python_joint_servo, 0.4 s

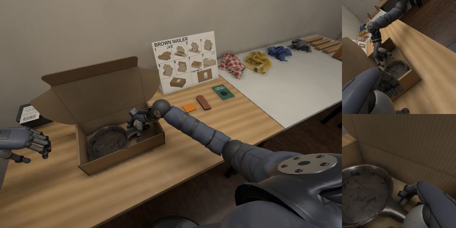R joints 29 23 -36 96 43 -66 38, 550 -50 810, -17 46 -87, 98 18 -10, 50, tips 15 14 124, 24 80 125, 6 79 126, -10 41 65, -21 39 61. L joints 44 46 -26 93 93 -99 -60, 497 262 943, 0 0 -100, 5 100 0, 33, tips 14 -23 124, 20 -71 125, 4 -71 125, -13 -72 122, -28 -74 109. Torso joints 670. Base. Head -26 48. Camera 121 -34 1380, 60 -29 -74, -44 -90 0
right.servo_j([0.511, 0.402, -0.622, 1.681, 0.747, -1.156, 0.656])
right.gripper.move(0.050)
right.move_thumb(0.015, 0.014, 0.124)
right.move_index(0.024, 0.080, 0.125)
right.move_middle(0.006, 0.079, 0.126)
right.move_ring(-0.010, 0.041, 0.065)
right.move_little(-0.021, 0.039, 0.061)
left.servo_j([0.773, 0.805, -0.454, 1.624, 1.629, -1.732, -1.043])
left.gripper.move(0.033)
left.move_thumb(0.014, -0.023, 0.124)
left.move_index(0.020, -0.071, 0.125)
left.move_middle(0.004, -0.071, 0.125)
left.move_ring(-0.013, -0.072, 0.122)
left.move_little(-0.028, -0.074, 0.109)
torso.move(0.670)
base.move(0.000, 0.000, 0.000)
head.move(-0.455, 0.838)

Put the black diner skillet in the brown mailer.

right.servo_j([0.537, 0.406, -0.610, 1.719, 0.761, -1.210, 0.683])
right.move_thumb(0.015, 0.014, 0.125)
right.move_ring(-0.010, 0.040, 0.066)
right.move_little(-0.022, 0.039, 0.061)
left.gripper.move(0.034)
left.move_thumb(0.015, -0.023, 0.125)
